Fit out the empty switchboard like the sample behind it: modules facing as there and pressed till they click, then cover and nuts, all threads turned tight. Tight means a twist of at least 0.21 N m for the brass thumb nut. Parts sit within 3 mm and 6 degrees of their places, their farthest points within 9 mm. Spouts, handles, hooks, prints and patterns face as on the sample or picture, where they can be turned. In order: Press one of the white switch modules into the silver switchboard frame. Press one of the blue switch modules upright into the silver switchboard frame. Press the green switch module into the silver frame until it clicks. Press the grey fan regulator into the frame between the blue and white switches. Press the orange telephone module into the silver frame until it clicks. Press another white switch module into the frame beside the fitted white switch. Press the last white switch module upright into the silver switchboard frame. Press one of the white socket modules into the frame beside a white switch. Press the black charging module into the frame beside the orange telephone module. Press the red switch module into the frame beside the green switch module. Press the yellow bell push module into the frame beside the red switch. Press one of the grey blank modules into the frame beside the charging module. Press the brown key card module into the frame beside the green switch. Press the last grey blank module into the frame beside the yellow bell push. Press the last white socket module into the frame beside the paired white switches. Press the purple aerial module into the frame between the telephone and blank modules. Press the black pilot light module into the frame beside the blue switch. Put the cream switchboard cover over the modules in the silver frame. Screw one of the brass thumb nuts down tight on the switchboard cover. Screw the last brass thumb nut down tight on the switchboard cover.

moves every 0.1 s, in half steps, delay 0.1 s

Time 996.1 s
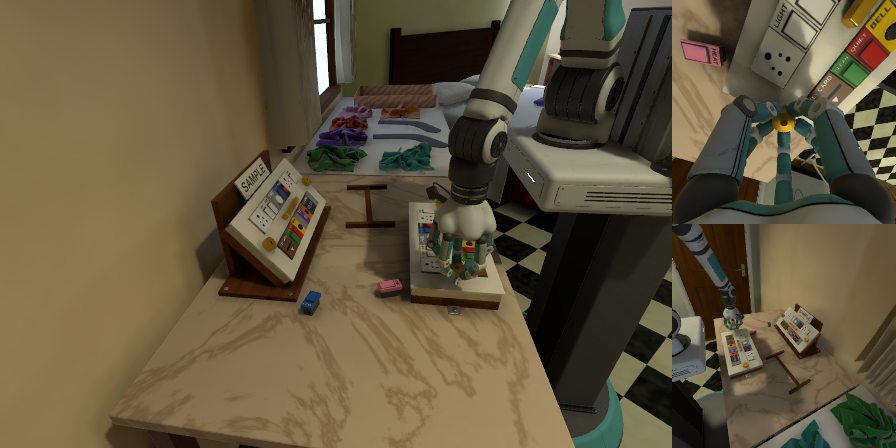C530 R554605388501600500585499448024t500481646i518494647m512516646r487517646l481494646e598458426

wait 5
R501500502
R501504502
R503508503
R503510503
R501510502
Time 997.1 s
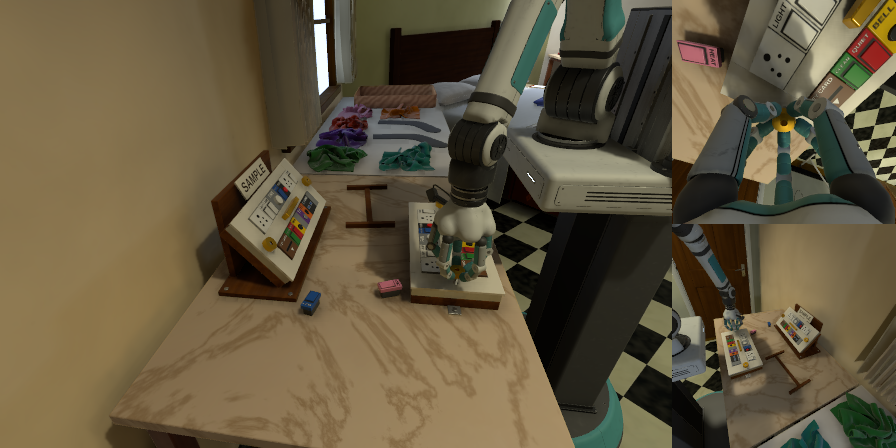C530 R554607388501600500585499448024t500481646i518494647m512516646r487517646l481494646e597459425

R501508502
R502508501
R502508501
R501506502
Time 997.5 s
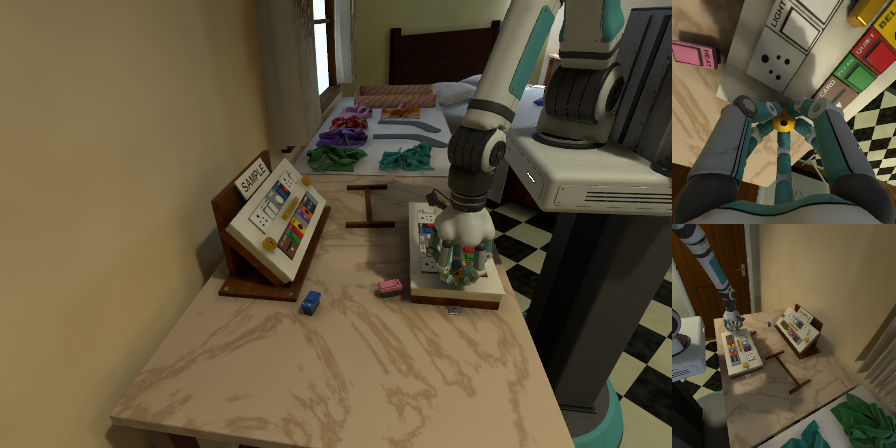C530 R554609388501600500585499448024t500481646i518494647m512516646r487517646l481494646e596460424

hold
R501498502
hold
R501498502500504500500t500512494i481506489r514484488
R501498502500536500500
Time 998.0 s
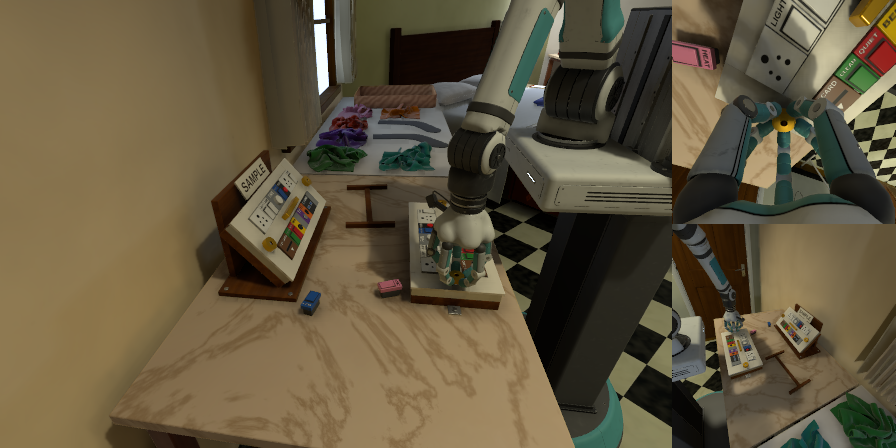C530 R554610388501600500585499448024t500481646i518494647m512517646r487517646l480494646e595460423

R501498502500578500500
R501498502500598500500
R501498502500602500500
R499498502500604500500
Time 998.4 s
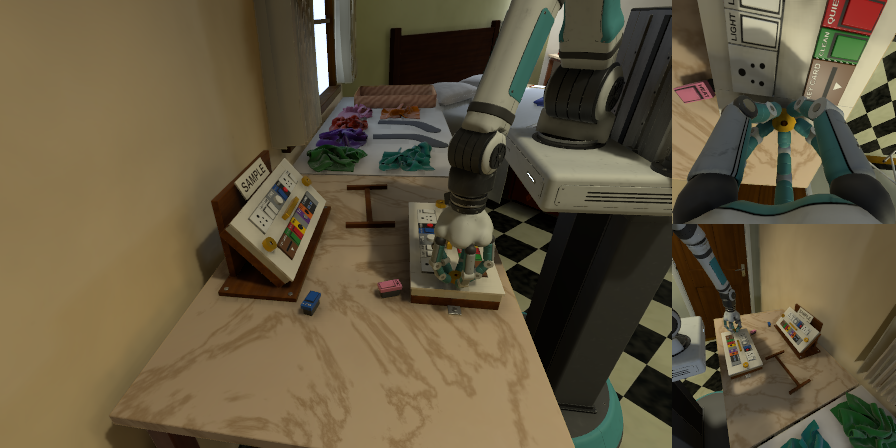C530 R554610388500600500551499414025t500481646i518494647m512517646r488518646l480494646e595460423

R499498502500602500500
R499498502500568500500
R499498502500526500500
hold
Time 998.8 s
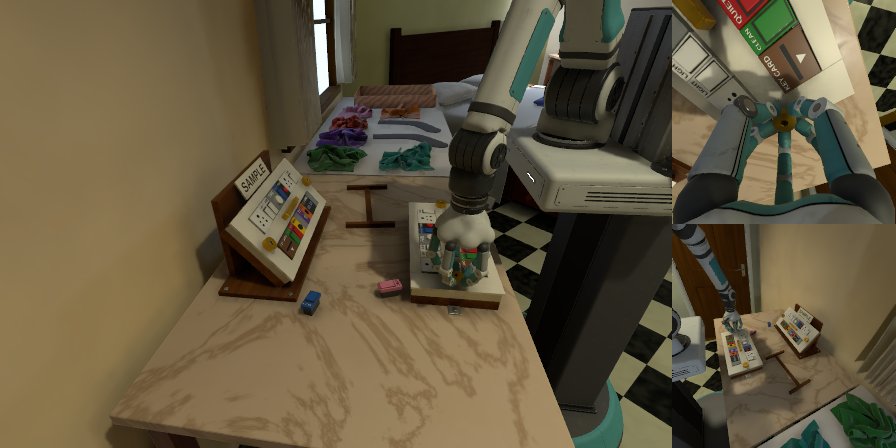C530 R554610388500600500485500401025t500481646i518494647m513517646r488518646l481495646e595460423

R499498502499500502500m486485489r512482488
hold
hold
R499498502500500500500t500510495i483506491m488487491r511485490l515504492
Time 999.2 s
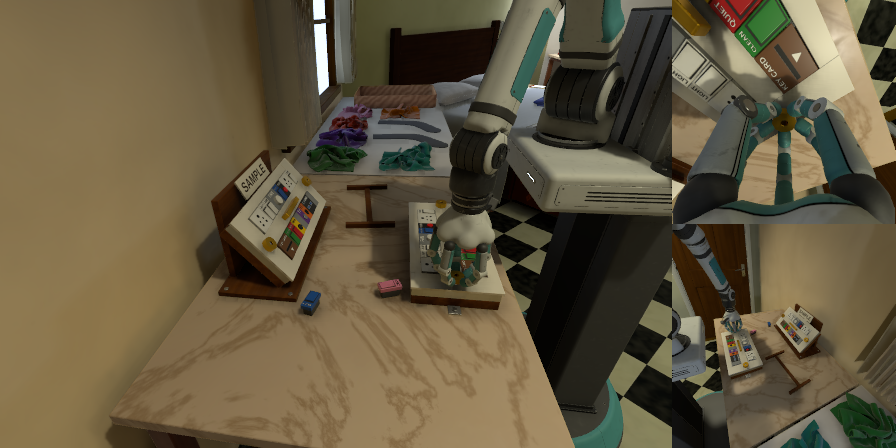C530 R554610388500600500482500402025t500481646i518494647m512517646r488517646l481495646e596460423

R499498502500502500500t500504498i493503497m495494497r505493496l507502497
R499498504500504500500t500499500i500499500m501500500r501500500l500501500
R499496504r500501500l499500500
R499492502t500499500i500500499m500500499r499500500
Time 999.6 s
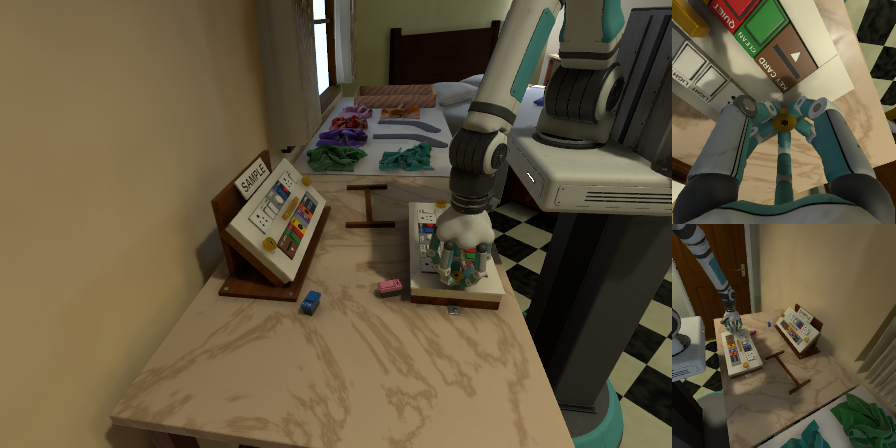C530 R554610388500600500480500402027t500480646i520494647m513518647r488519647l480495647e596460423

R499488502i500500499m499500499r499500499l499499499
R499484502500496500500t500498499i501499499m500501499r499501499l498499499
R501482502t500496500i503499499m501503499r498503500l496499500
R502488501500496500500r498502500
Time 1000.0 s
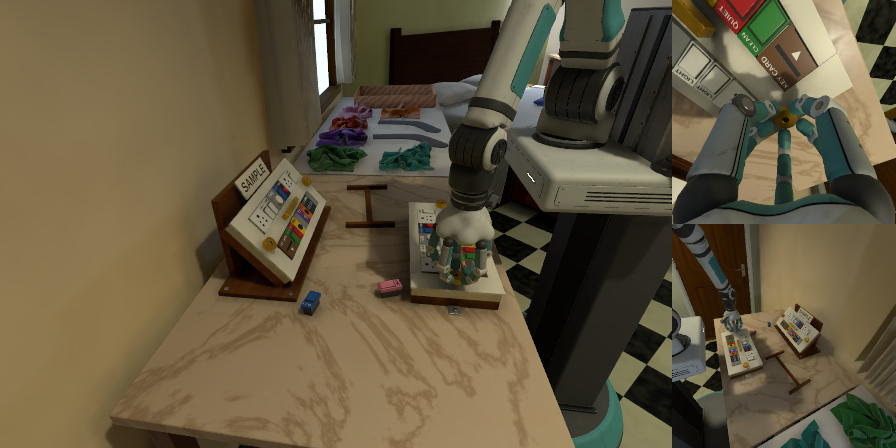C530 R554608389500600500481500402029t500479646i521494647m514519646r487519646l479494646e597459424

Rt500497500i503499500m501502500l498499500
Rt500498500m500500501l499499500
hold
R502498499t500501501i498500500m500500501r500499501l501499501
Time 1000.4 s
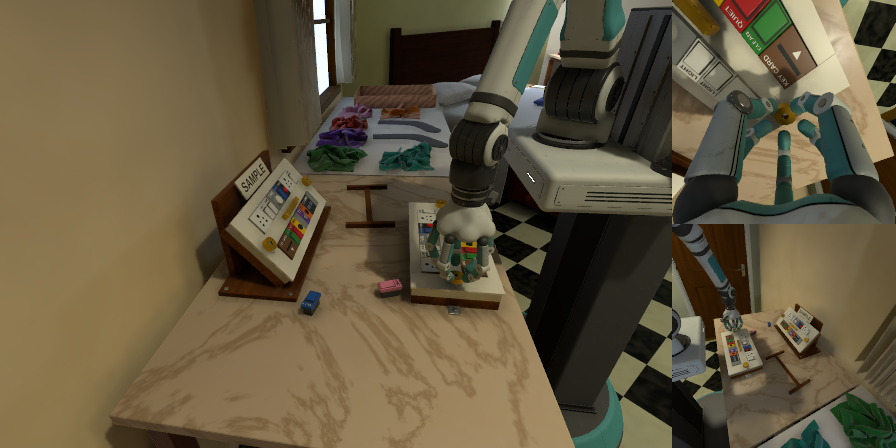C530 R554606389500600500483500401036t500475646i524492647m516521646r485521646l476493646e598459425

R511498484t500505500i495501500m498497500r502496500l504501500
R519498468t500508500i492503500m496495500r505494500l508502500
R522500458t500510500i490504500m494492500r506492500l510503500
R521504460t500505500i495502500m494492500r503496500l505502500
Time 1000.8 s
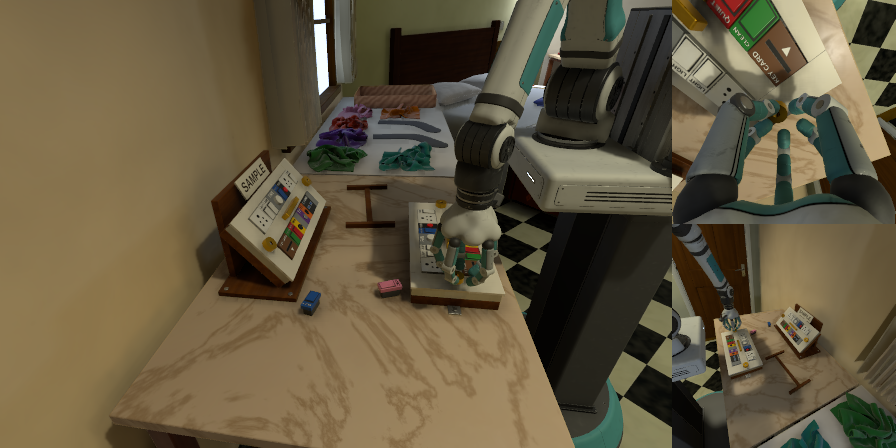C530 R556606385500600500483500401029t500479647i520493647m514519647r486518647l479493647e598459423

R515510475t500505500i495501500m497495500r503496500l505502500
R506512491t500502500i497501499m499498499r502498499l502501499
R499510504t500506497i491503495m496494495r505493495l509503495
R494504509t500501500i499500500m498498500r502498500l502501500
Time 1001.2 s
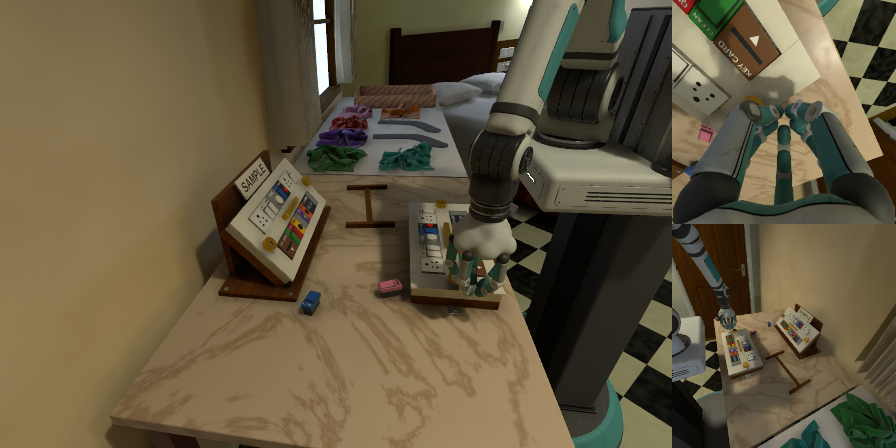C530 R559608378500600500483500401014t500486647i514496647m509512647r491513647l486495647e598461419

R477500510t500503498i495501498m497496498r502497498l504501498
R459498512t500502499i497501499m498498499r501498499l502500499
R459498520t500500501i501500501m500500501r500500501l499500501
R465500528t500501500i495501498m497496498r502496499l504501499
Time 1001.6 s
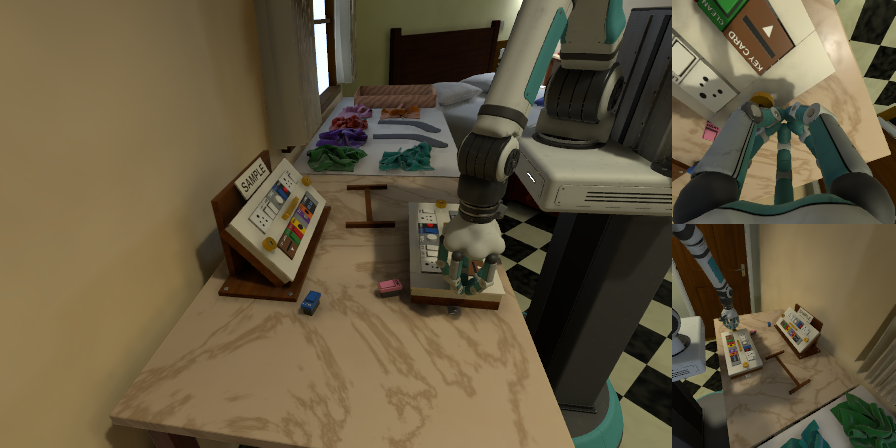C530 R554609380500600500483500402007t500490644i511497646m507510645r493510645l489497645e595462420

R472500536t500504497i489503493m493490493r507490494l511502494
R479500540t500494503i501498501m501500500r500500501l499498501
R497500543t500496502i503496502r499501501
R513500543i504496502m502500501l498499501
